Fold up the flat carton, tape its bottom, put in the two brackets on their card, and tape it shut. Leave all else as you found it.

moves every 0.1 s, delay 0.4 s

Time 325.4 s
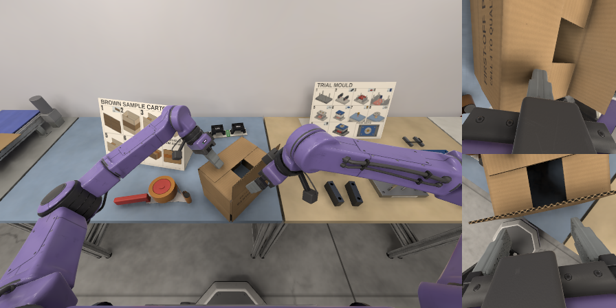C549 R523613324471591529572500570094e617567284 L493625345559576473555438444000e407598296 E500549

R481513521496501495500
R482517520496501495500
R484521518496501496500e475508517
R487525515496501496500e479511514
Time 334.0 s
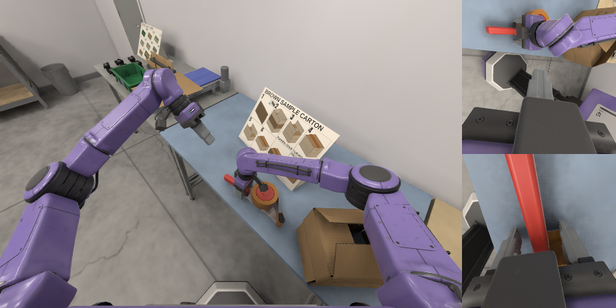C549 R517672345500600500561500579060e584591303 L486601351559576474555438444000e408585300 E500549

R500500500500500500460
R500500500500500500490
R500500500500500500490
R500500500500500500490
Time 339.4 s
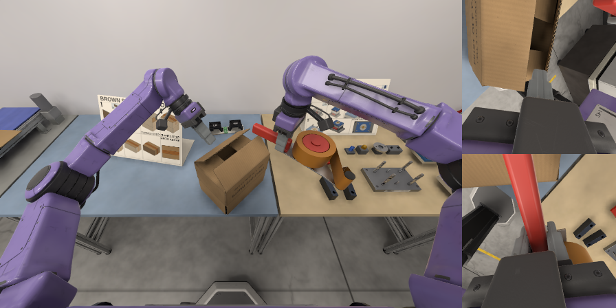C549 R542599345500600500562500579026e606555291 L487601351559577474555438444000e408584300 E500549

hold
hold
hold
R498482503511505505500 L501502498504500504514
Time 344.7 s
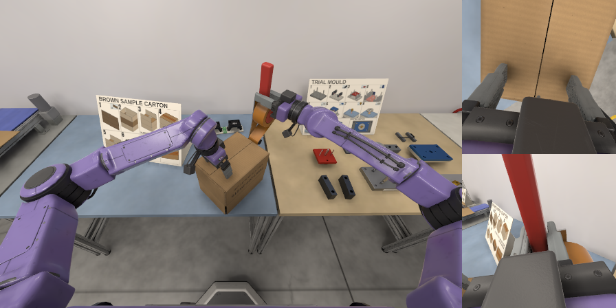C549 R525576387428499569569490572026e618579284 L491626344517597518572500430093e407585299 E500549

R484507485503500495500 L490504509492500492500
R474507476504500494500 L484502515485500486460
R468507472504500495500 L481501518481500482470
R468508471503500495500 L482503518480500480469
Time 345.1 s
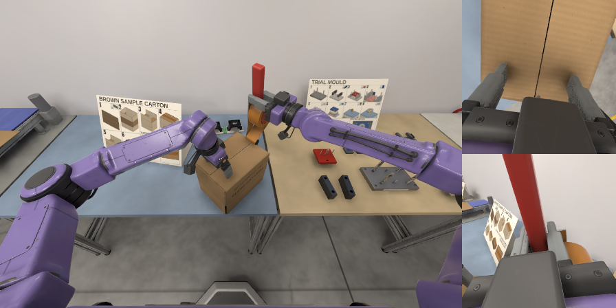C549 R520576381428499570569481570026e617564284 L491626344517597518572500430093e407586299 E500549

R469508471503500495500 L486504515480500479500
R473508473502499496500 L490503511482500481500
R482508482e493494504 L494504508488500488500
Re501508503
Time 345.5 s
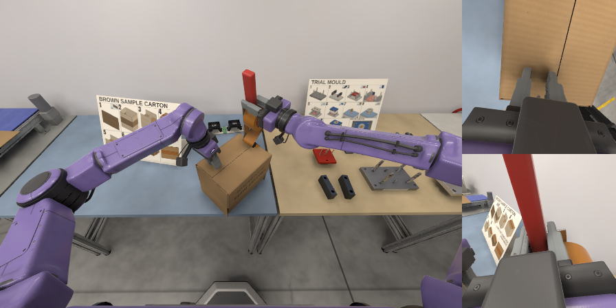C549 R512576373429499570568472568026e613553284 L486625349532595503570479432009e404589297 E500549

R493507495498500500500e503513503 L498505504496500496495
R486507488500500499500 L498505504491500491500
R477508478501500498500 L498504504488499488500
R468509471502499496500 L498504504490499490500
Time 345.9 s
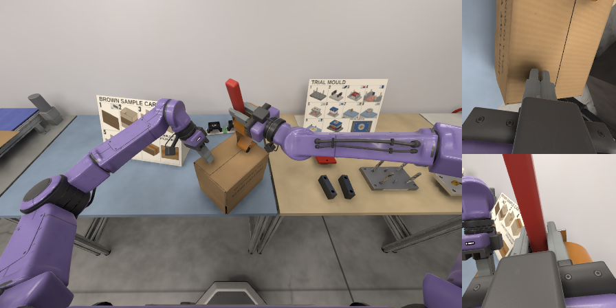C549 R504577365429499570566466567026e610548286 L483625352549586486563453438005e404592296 E500549

R465510468503499495500
R464511466504499495500
R464512465505499495500
R463513464505499494500e464486514
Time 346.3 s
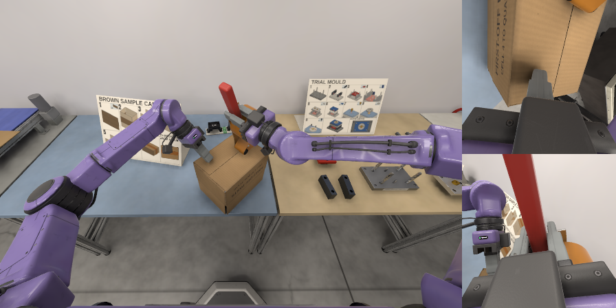C549 R499577360429499570565461565026e606546287 L482625352558579477558441443000e405594296 E500549

R462513464505499494500
R462513464504500494500
R463514465504500495500
R463515465504499495500
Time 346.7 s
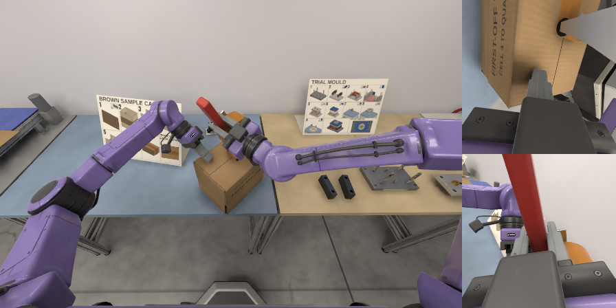C549 R487579348429499570561450561026e596538290 L483625353560576475556438445000e405594296 E500549

R464515465505499495500e451494508
R464516465504499495500e450497506
R464516465504499495500e448498503
R464516465504499495500e447500500
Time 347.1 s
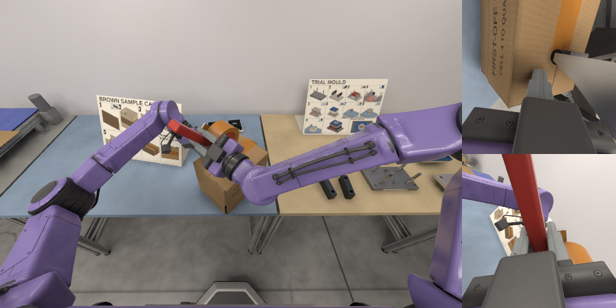C549 R475582336429499570555438555026e580532293 L483625353560576475556438445000e405594296 E500549

R464516465505499494500e446500496 L499505502
R464515465508499492500e448504495 L499508502
R467517468510499490500e450506493 L499510502
R474526476510499491500e453512495
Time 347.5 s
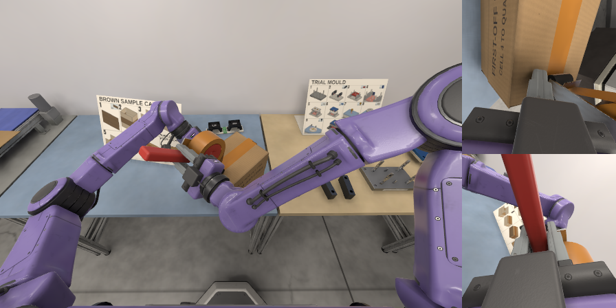C549 R464586324429499570548427548027e562530293 L483625353560576475556438445000e405594296 E500549

R484531486510499491500e464517500
R496527497510500490500e481518506
R502520504508500491500e496517510
R504518505505500494500e502519514
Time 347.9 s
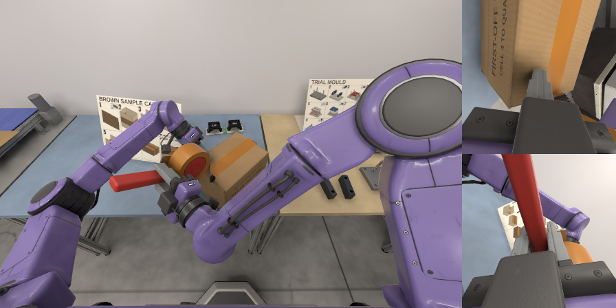C549 R452591312429500570540417540027e544531291 L483625353560576475556438445000e405595296 E500549

R504521506e502524515
R502523505e500527515
R502523505e500527513
R502517505e501521510
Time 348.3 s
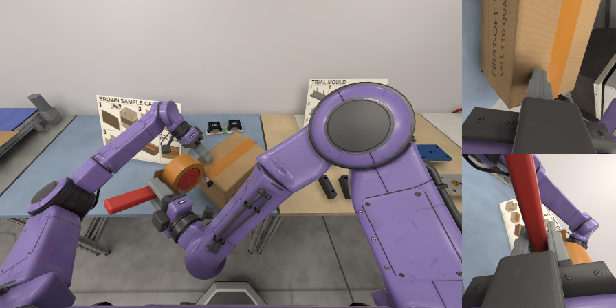C549 R450601310428500570531411532026e540538294 L483625353561576476556438445000e405595296 E500549

R500503502500501499500e505513507
R495478497494501505500e513502505
R492452494488500511500 L499504501
R497427499485499516500 L498492502
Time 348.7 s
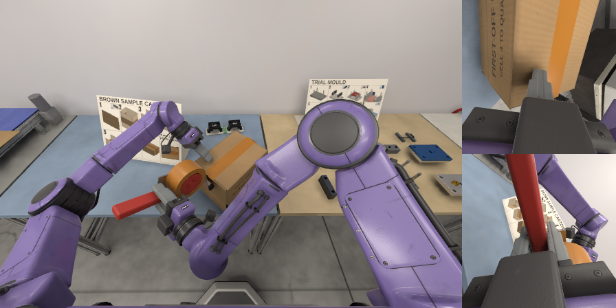C549 R450608310428500569531410532026e541547299 L483625353561576476556438445000e405595296 E500549

R509413510484499517500 L494479506
R523408523485499517500e577483498 L486466514
R528419526487499514500e573492496 L483463518
R522447519493500509500 L488475513
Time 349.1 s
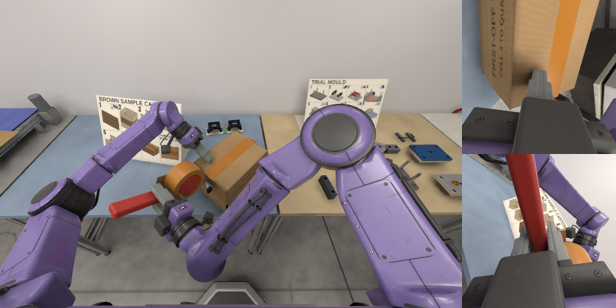C549 R449600308429501570538417540026e548546301 L482625353560576475556438445000e405594296 E500549

L495488506
R502493502500500501500
hold
hold
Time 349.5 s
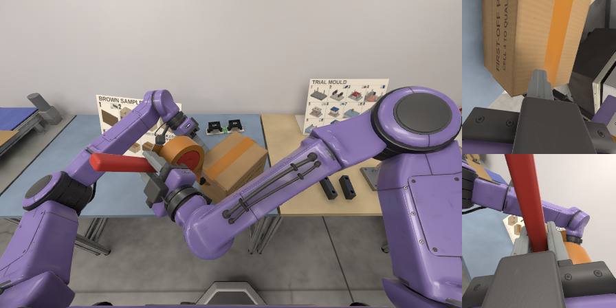C549 R455571315428501570552434554026e572542299 L478615357560576476556438445000e406587298 E500549

R501499499501500500500
hold
hold
L501500499
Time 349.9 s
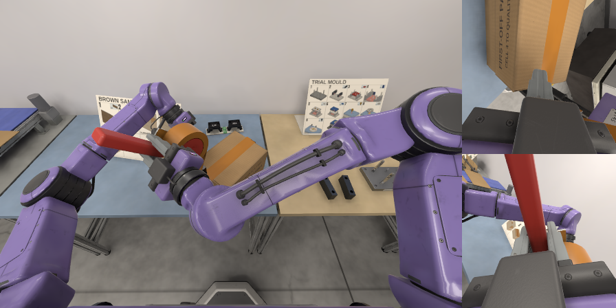C549 R457567316428500570554436555026e574542299 L477613358560576476556438445000e407587298 E500549

L501500499
hold
hold
hold
